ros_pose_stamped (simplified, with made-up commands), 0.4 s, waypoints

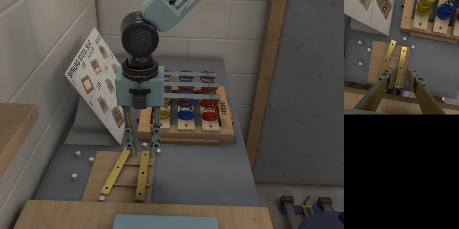R 902 -105 958, -1 0 -100, -97 26 1, 38. Base. Camera 1049 648 1575, -24 -80 -55, -96 28 2
pose: {position: {x: 0.9019, y: -0.1048, z: 0.9580}, orientation: {x: 0.610, y: -0.793, z: -0.002, w: 0.002}}
gripper: {position: 0.0384}
base: {forward: 0.0000, left: 0.0000, turn_left: 0.000}

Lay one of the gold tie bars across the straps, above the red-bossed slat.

pose: {position: {x: 0.9060, y: -0.1002, z: 0.8880}, orientation: {x: 0.593, y: -0.805, z: -0.002, w: -0.002}}
base: {forward: 0.0001, left: -0.0001, turn_left: 0.000}
